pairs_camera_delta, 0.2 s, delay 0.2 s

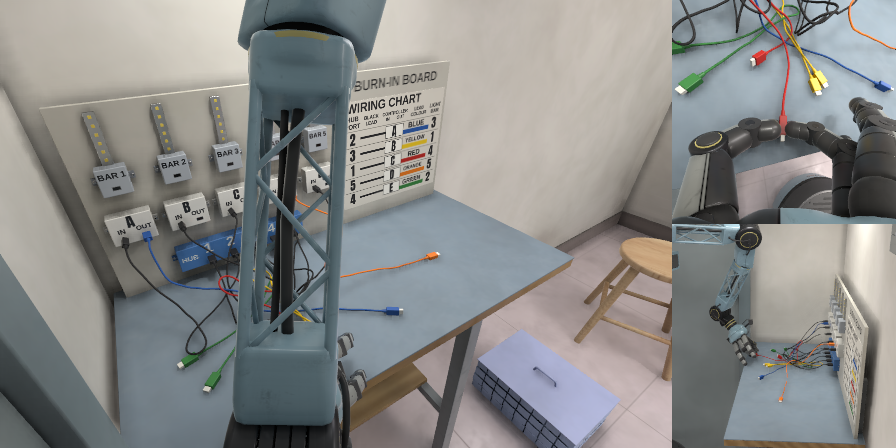R -59 245 531, -7 23 97, 94 -31 14, 4, tips 0 -16 157, 30 94 177, 0 11 160, -30 93 177. Camera 505, -3 -86 -51

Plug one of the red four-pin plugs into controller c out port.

position x=-3 y=+5 z=+9 rotation rx=-0.1 ry=-0.2 rz=+0.0 grip=-4 thumb thumb_x=+0 thumb_y=+10 thumb_z=-6 index index_x=+0 index_y=+1 index_z=+0 middle middle_x=+0 middle_y=-17 middle_z=-11 ring ring_x=+0 ring_y=+1 ring_z=-1
